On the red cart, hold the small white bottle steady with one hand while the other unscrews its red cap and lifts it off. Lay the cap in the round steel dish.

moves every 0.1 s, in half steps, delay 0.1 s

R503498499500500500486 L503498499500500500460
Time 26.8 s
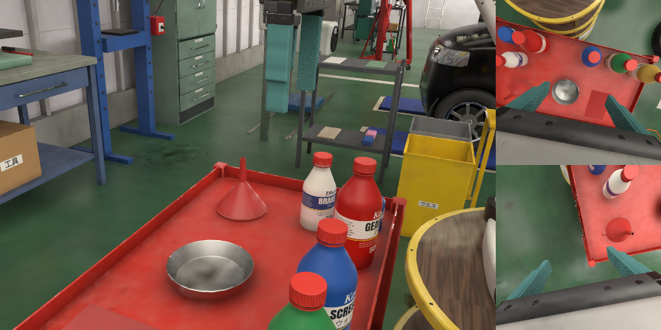C523 R520555513500600500461500408110e598482472 L514538387500600500461500408110e595467353

R503500497500496500500 L504500501500504500460
R502502494501492503500 L505500509500510500460
R501506487503484508500 L508502518500522500500
R501510481504474510500 L513504527500536500467
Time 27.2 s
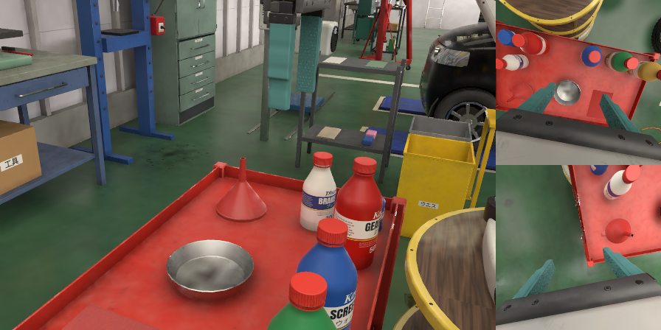C523 R520556512499600501466500406096e599481472 L514538389500600500456500410078e595467353

R501516477503464514500 L516510535500548500500
R500520474502454516500 L519516544500558500500
R499524470501448520500 L521520549500564500500
R498528467500446522500 L520524551502570501500
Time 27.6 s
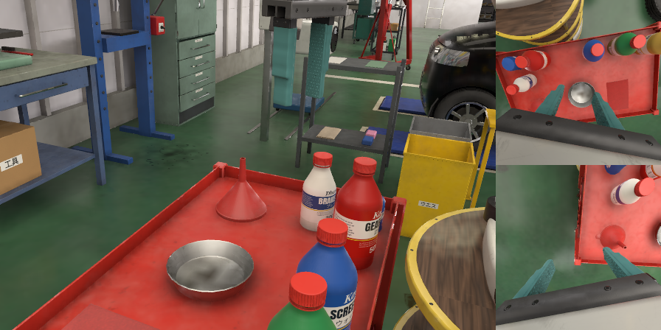C523 R520560507487599501496500400096e606477470 L518541398500600500425500434056e595467354

R499530465498444521500 L522528554502574501500
R500530463494442521500 L522530552500574500500
R501530464492442520500 L522530552500574500500
R501532464490444520500 L520530551502574501500
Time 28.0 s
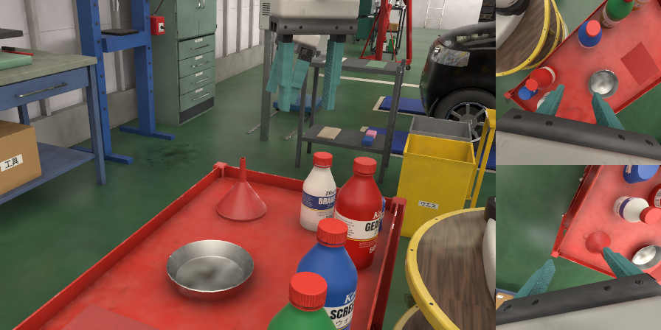C523 R519567499474596489538500408096e613475471 L522547409500600499401500485056e592467357

R502532462488442519500 L520532551502574501500
R504532463486442518500 L520532551500574500500
R504530463485442516500 L520532551500576500500
R506532464481442514500 L521532549500576500500
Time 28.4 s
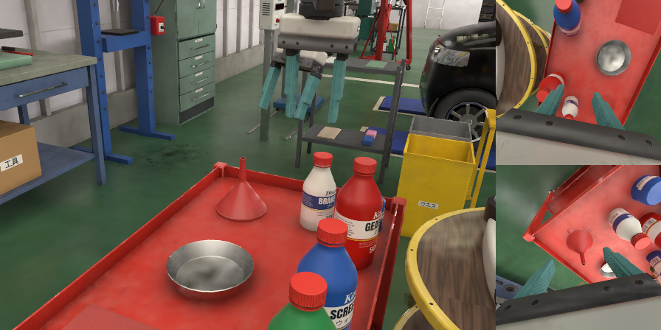C523 R520574491470590467574500433096e614478478 L526554421500600500409500541056e588467361

R508532464480442512500 L521532549502574501500
R510532465481442510500 L523532550502574501500
R511532466480442507500 L521532549500574500500
R513532467479442504500 L520532551500574500500
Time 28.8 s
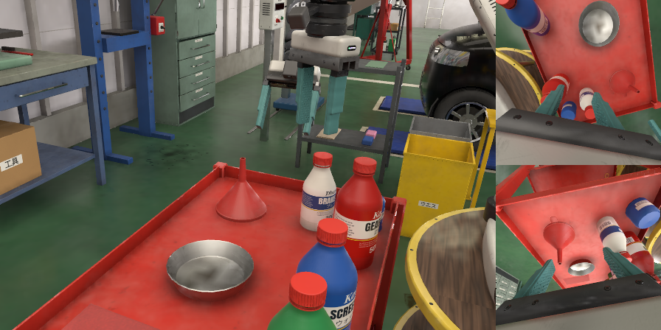C523 R521582484483581444596500472096e608488490 L531562433500600500447500585056e584469365

R514532469480444503500 L519532550503574499500
R516532470478444500500 L519530549503574499500
R516532472479446498500 L520528547500570500500
R515530474480448496500 L520526547500566500500
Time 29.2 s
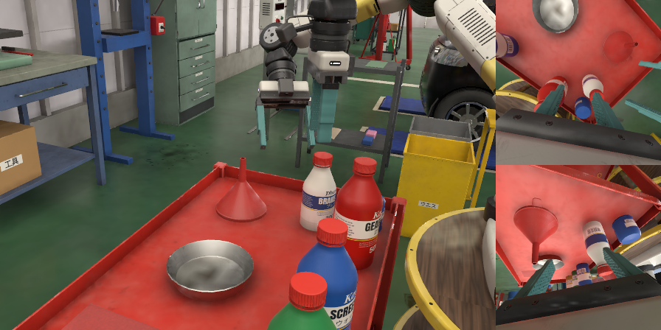C523 R524589478511570430599500515096e596503500 L534569444500600500501500600056e577471372

R515526478483454495500 L518524542502560501500
R516524481487458495500 L516520536502554501500
R515520484490464494500 L516514530500546500500
R513516488491470494500 L513510527500538500500
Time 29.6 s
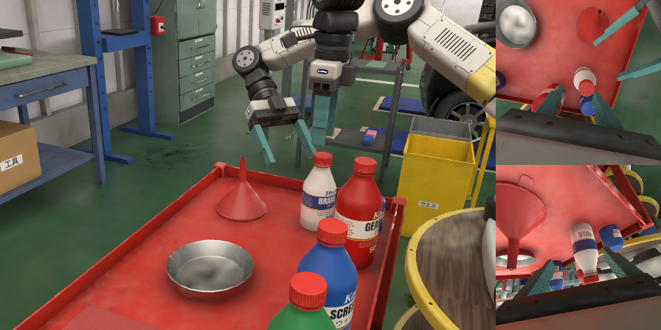C523 R527595473538561430588500548096e582518502 L538575454500600500544500590056e572474378

R510512491493478495500 L508508518502528501500
R507506494495488496500 L506504511502518501500
R504502495499494497500 L503502503500508500500
R503500499
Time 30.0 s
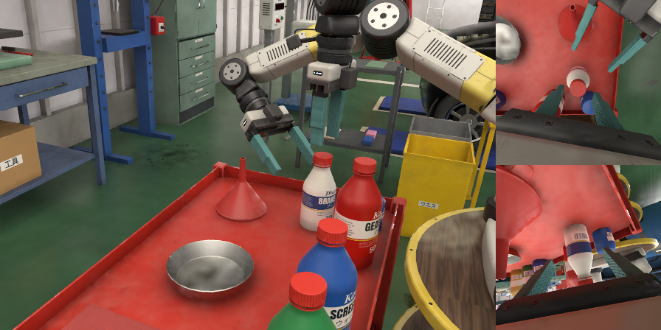C523 R529598472550556433580500560096e576526501 L539576458500600500560500580056e569475381

hold
hold
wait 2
L503498497
R504498495
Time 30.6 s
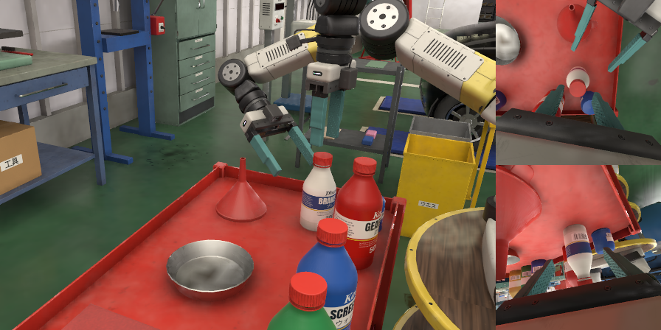C523 R529598472550556434580500560096e575526501 L539576458500600500560500580056e569475381

L503498497
L501498496
R501498498
hold
R503500493
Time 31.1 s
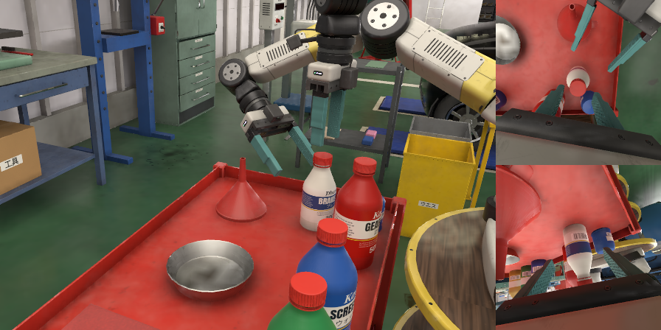C523 R529598472550556434580500560096e575526501 L540576458500600500560500580056e569475381

R512510481 L501504496
R524522467 L501512496
R534536451 L501520496
R540542443 L501526496
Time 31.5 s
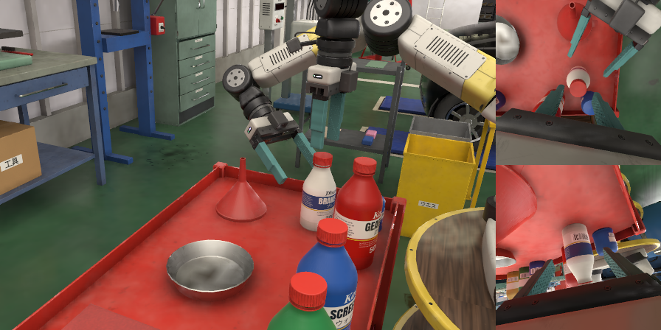C523 R532601467550556434580500560096e577524501 L540578458500600500560500580056e568475381

R540542443 L500528496
R534536451499500502460 L501526498503502499500
R527526465499500502460 L501522498
R518516477500500500460 L501518498500500500460
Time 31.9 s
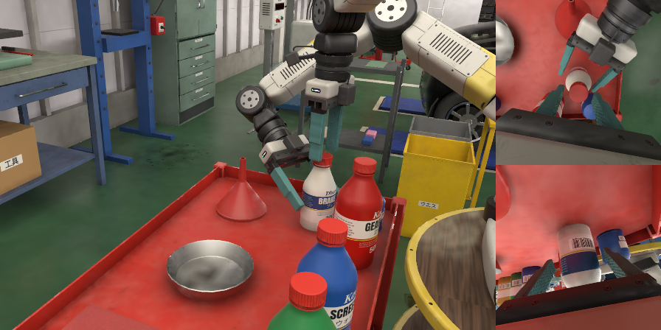C523 R541610456550556434580500560096e579522502 L539584458501600500561499579056e566477383

R509506488 L503514499500500500460
R501502496500500500460 L503508499500500500460
R501500498500500500460
R501500498500500500490 L501498496500500500460
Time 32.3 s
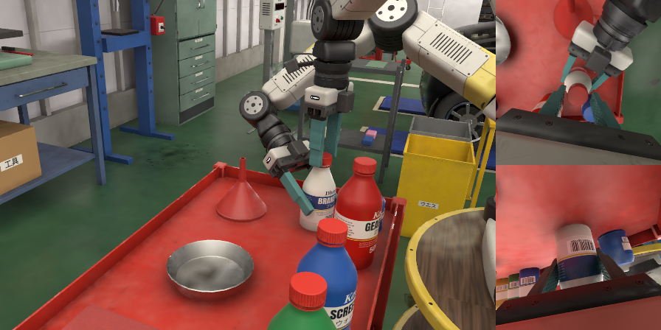C523 R542612454550556434580500561067e579522502 L540587458501600500561500579039e565478384

R501500498502500501490 L503498499502500501463
R501500498502500501490
R501498498500500500500
hold
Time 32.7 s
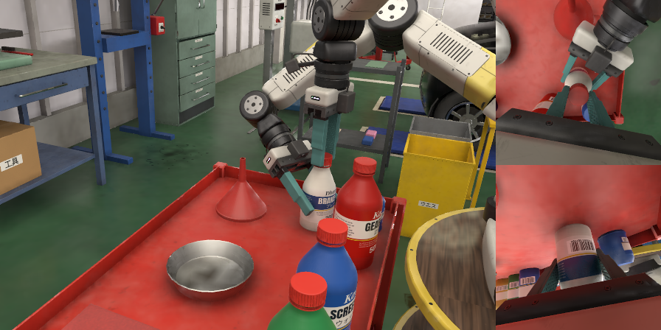C523 R542612454550556434580500561067e579522502 L540587457500600500561500579036e565477383

hold
hold
L501498498500484500500
L501498498500466500500
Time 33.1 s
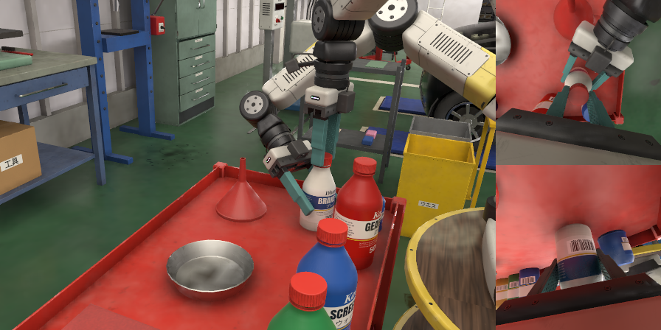C523 R542612454550556434579500561067e579522502 L540587457500600500560500580036e565477384

L501498498500444500500
L501498498500426500500
L501498498500410500500
L503498499500396500500
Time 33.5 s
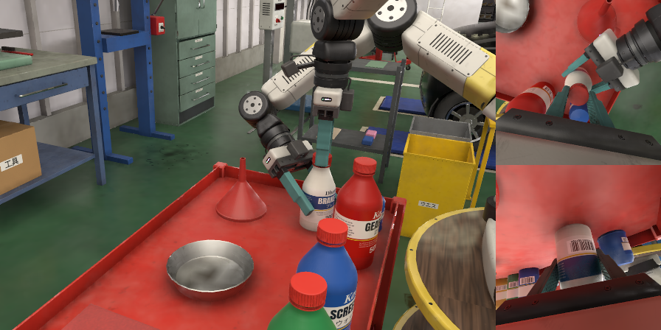C523 R542612454551556434579500561067e579522502 L539587458501600500518500598036e567477385

L503498497500392500500
L501498496500390500500
L501498496500390500500
L501498496498392499500
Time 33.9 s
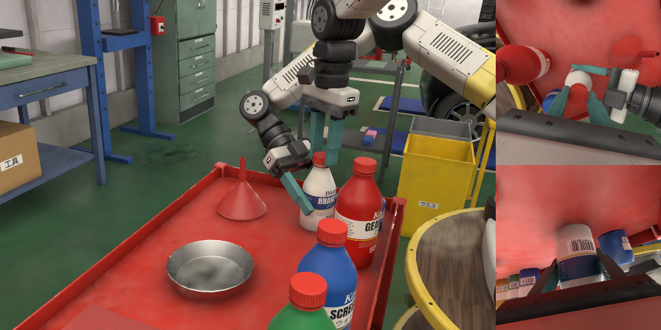C523 R542612454550556434580500561067e579522502 L539587458500600501439499579036e572475387

L501498496498392499500
L501498496498390499500e520498519
L503498497499390497500e520498519
L503498497499390497500
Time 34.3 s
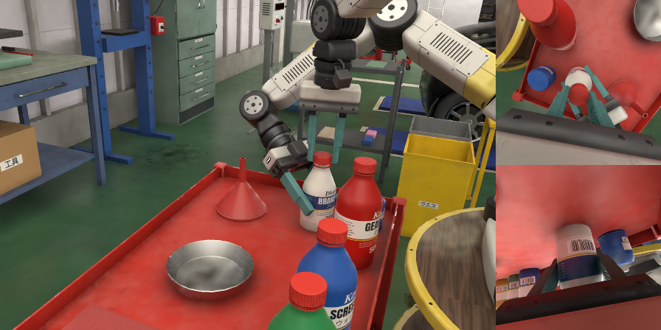C523 R542612454550556434579500561067e579522502 L539587458500600501400500508036e576474390

L503498497498390499500
L503498497501392498500
L503498497501392498500
L503498497499390497500
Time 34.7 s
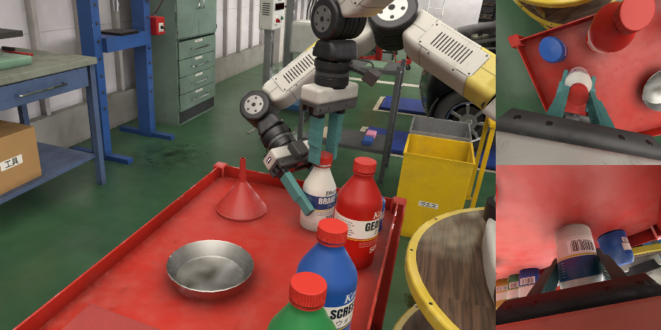C523 R542612454550556434580500561067e579522502 L539587458499600501427500431036e581474393

L503498497499390497500
L505498498501392498500
L505498498501392498500
L505498498501390498500
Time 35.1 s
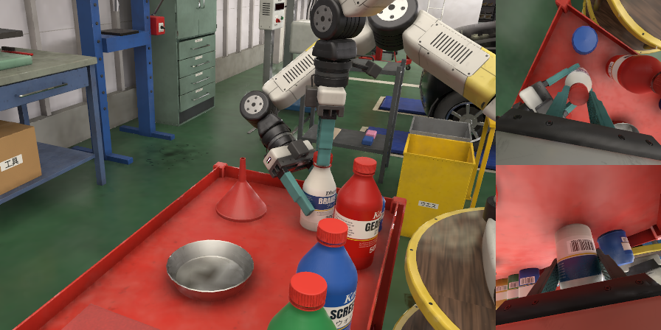C523 R542612454550556434579500561067e579522502 L539587457500600500502500400036e585474396

L505498498501390498500
L505498498501392498500e525504525
L504498500501394498500
L504498500501396498500
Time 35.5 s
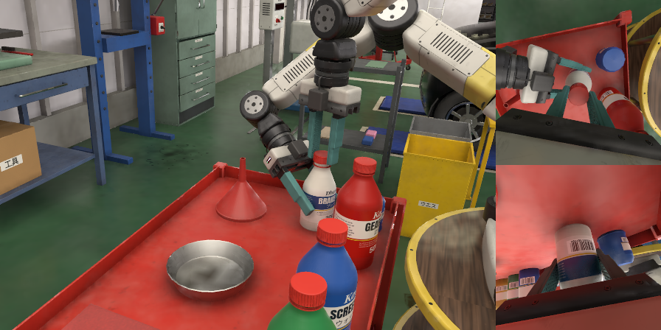C523 R542612454550556434579500561067e579522502 L539586457500600500576500435036e590474400

L503498499501404498500
L503498497500416500500
L503496497500436500500
L503492499500456500500
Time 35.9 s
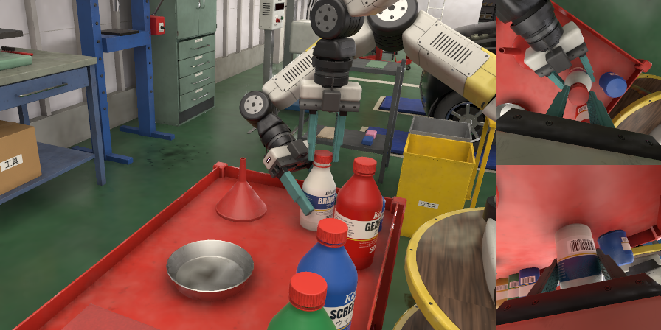C523 R542612454550556434580501561067e579522502 L539586457500600500600500498036e595475404

L501486498500476500500
L501482496
L501480496
L501484498
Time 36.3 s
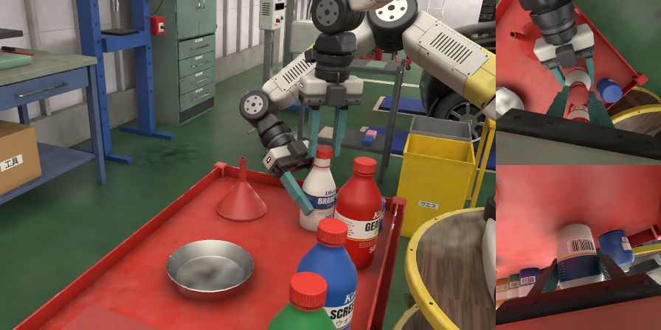C523 R542612454550556434580500561067e579522502 L540583457500600500599500513036e597474404

L501490498
hold
hold
hold
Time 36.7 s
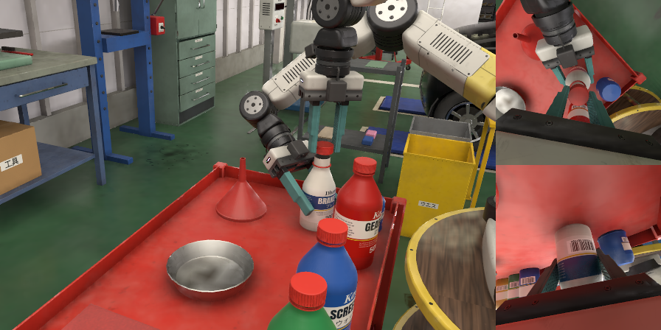C523 R542612454550556434580500561067e579522502 L539582458500600500599500513036e597474403

L492494488
L479490477
L458494460
L439504443
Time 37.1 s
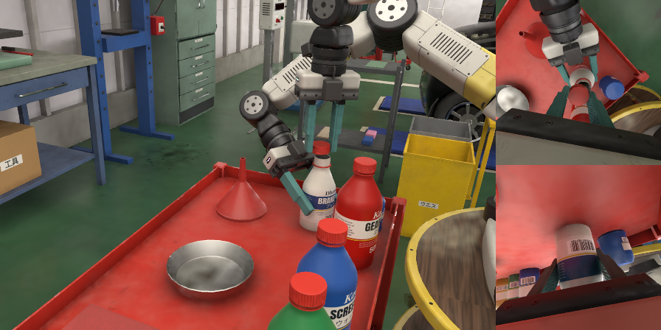C523 R542612454550556434580500561067e579522502 L536580454500600500599500513036e596474402

L427514434
L424522431
L425528429
L426532432
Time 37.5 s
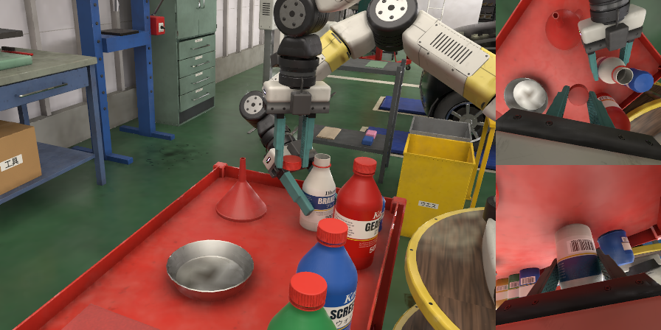C523 R542612454550556434580500561067e579522502 L520584440501600500599499513036e588474400

L428538432
L429544435
L431548436
L434554439
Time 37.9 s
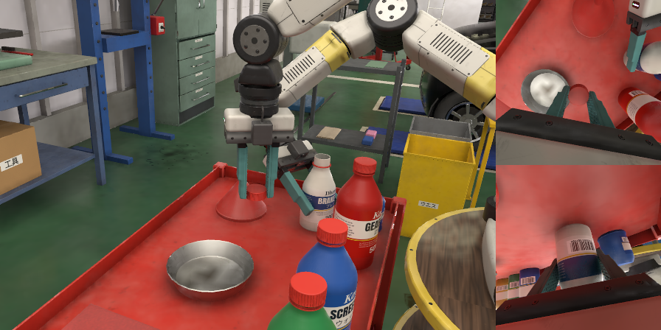C523 R542612454550556434580500561067e579522502 L504594426501600500599499513036e576478400

L441560444
R503498499500500500529 L448564451
L457568461
L469566470
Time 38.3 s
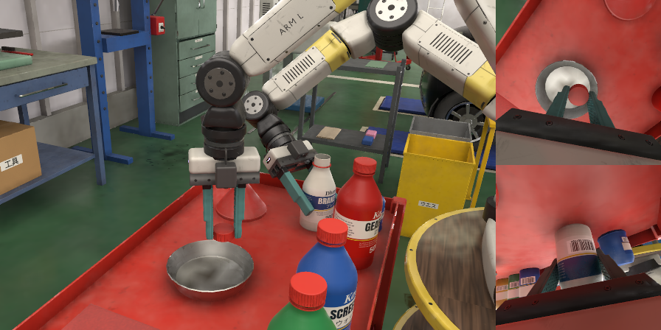C523 R542612454550556434580500560067e579522502 L491608414501600500599499513036e562486402

L480560479
L489550489
R501500498 L496534494
L501520498500500500518
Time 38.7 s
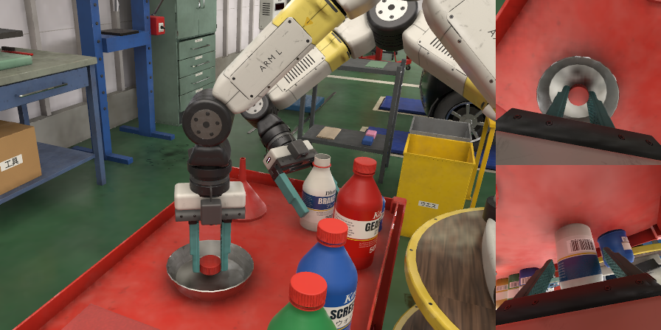C523 R542612454550556434580500560096e579522502 L486621411500600500599499513036e552493403

L503510499
hold
hold
hold
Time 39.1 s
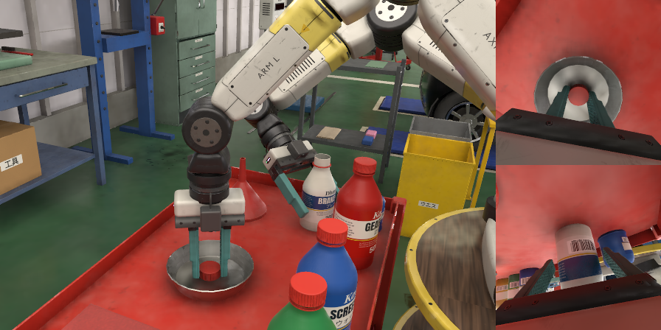C523 R542612454550556434580500561096e579522502 L486623410501600500599499513044e551494404

hold
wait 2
R495492507 L503486499
R489484517 L501470498
R481474527 L501450498
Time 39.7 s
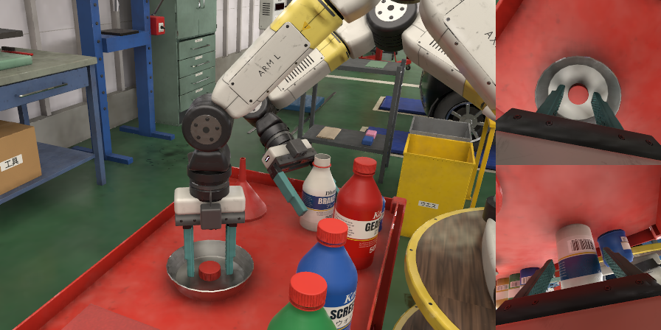C523 R541611455550556434580500560096e579522502 L486621410501600500599499513054e551494404

R473466536 L503436499
R468460543 L501426498
R467460545 L501422498
R468460543 L501422498
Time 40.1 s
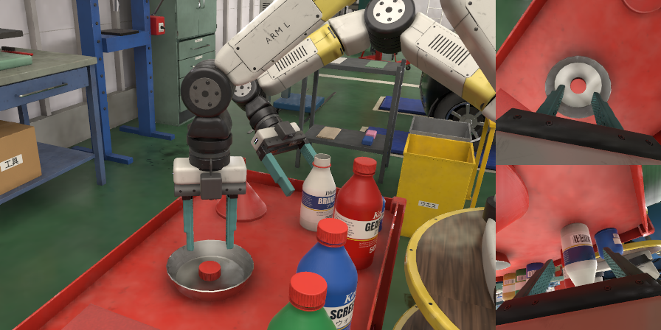C523 R534603464550556434580500560096e578523502 L486606410500600500599500513054e557488401

R471464540 L503430499
R479472530 L501446498
R486482518 L501464498
R494490509 L501482498
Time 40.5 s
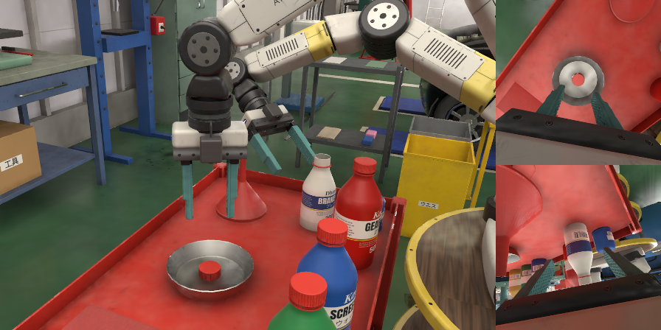C523 R528596472550556434580500560096e575526501 L486593410500600500599500513054e563483397

R500496500
hold
hold
hold
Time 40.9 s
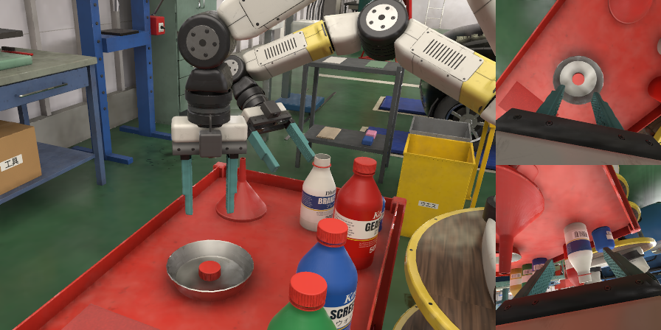C523 R527596473550556434580500561096e575527501 L486591410501600500599499513054e564482397

hold
hold
hold
hold
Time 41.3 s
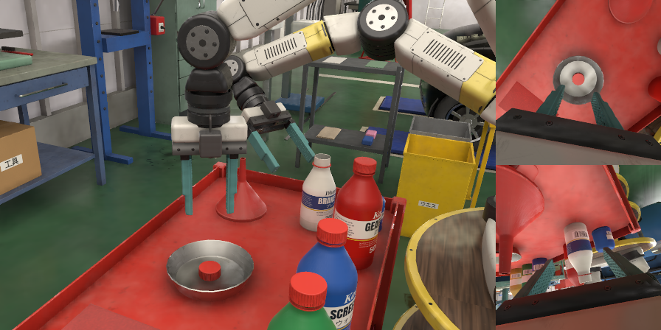C523 R527596473550556434580500561096e575527501 L486591410501600500599499513054e564482397

hold
hold
hold
hold
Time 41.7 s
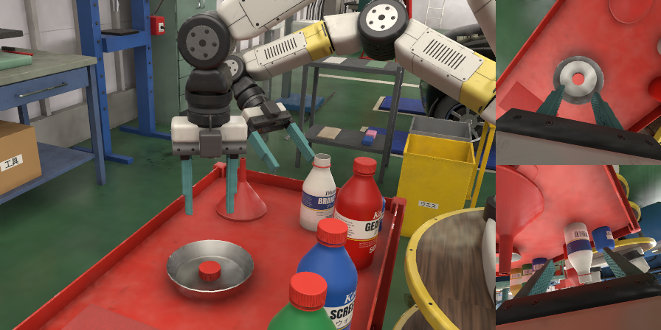C523 R527596473550556434580500561096e575527501 L486591410501600500599499513054e564482397

done
